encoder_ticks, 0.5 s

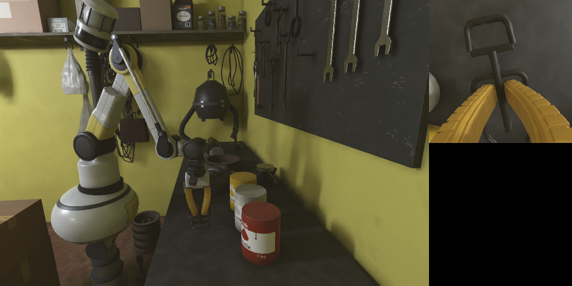R joints 19 33 156 -1 89 67, 454 -151 62, 2 -2 -100, -100 -6 -2, 11. Torso joints 226. Camera 482 -920 503, 5 98 -21, 100 -5 -3
2268,2420,3824,2041,3055,2815,11,226

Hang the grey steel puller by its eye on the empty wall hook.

2224,2175,3602,2004,2946,2705,8,226
